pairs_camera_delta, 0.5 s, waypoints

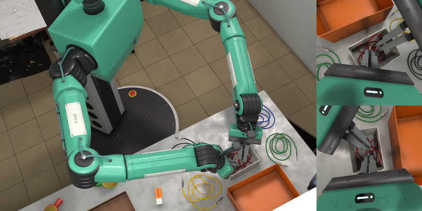R 262 208 1509, 57 21 80, 46 72 -52, 5. L 301 186 1525, -1 90 43, -98 -10 19, 6. Camera 1443, -12 -53 -84

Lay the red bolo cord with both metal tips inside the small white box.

R: position x=+0 y=+0 z=+0 grip=+15 | L: position x=+0 y=+0 z=+0 grip=+7
